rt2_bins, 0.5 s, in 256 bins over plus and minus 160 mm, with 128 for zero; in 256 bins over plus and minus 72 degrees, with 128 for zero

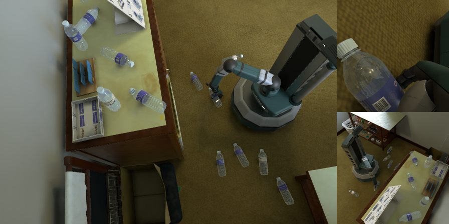R 343 -248 31, 40 23 -89, -92 5 -40, 67, tips 15 5 124, 19 87 125, 4 88 125. Base. Camera 923 436 2001, -5 -36 -93, -90 43 -12

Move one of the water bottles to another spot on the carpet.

0 128 128 128 128 128 128 147 129 147 127 127 115 127 128 121 127 128 128 128
